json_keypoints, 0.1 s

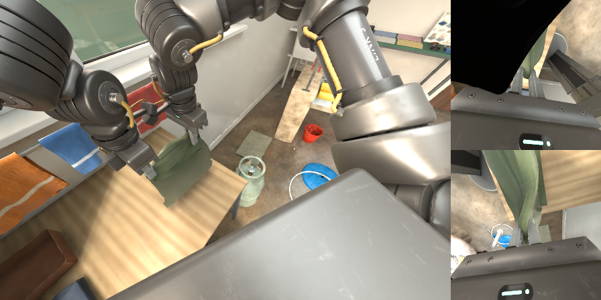R 446 -70 368, 0 0 -100, 88 48 0, 10. L 366 64 392, 0 0 -100, -88 -48 0, 13. Base. Head -25 53. Camera 117 -31 722, 55 -26 -79, -42 -91 0
{"right": {"points": [446.1, -70.0, 488.1, 433.1, -77.3, 368.1, 459.0, -63.0, 368.1]}, "left": {"points": [366.2, 64.3, 512.0, 351.7, 56.3, 392.1, 380.3, 72.0, 392.0]}, "base": [0.0, 0.0, 0.000], "head": [-0.436, 0.918]}

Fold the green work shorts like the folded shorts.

{"right": {"points": [451.6, -67.8, 523.0, 440.4, -74.4, 403.0, 462.8, -62.0, 402.9]}, "left": {"points": [373.5, 67.2, 546.9, 361.5, 61.0, 426.9, 385.0, 73.9, 426.9]}}
